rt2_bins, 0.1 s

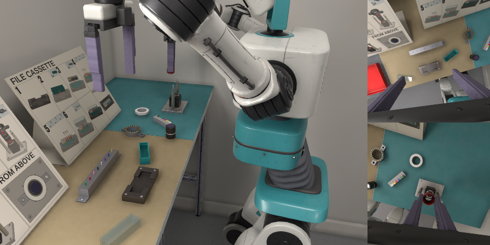R 478 -263 1040, 1 0 -100, 28 -96 0, 30. L 399 267 1169, 0 0 -100, 0 -100 0, 128. Base. Camera 0 879 1404, 31 -84 -44, -94 -35 2

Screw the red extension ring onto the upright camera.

0 125 125 123 128 128 132 254 128 128 128 128 128 128 0 128 128 128
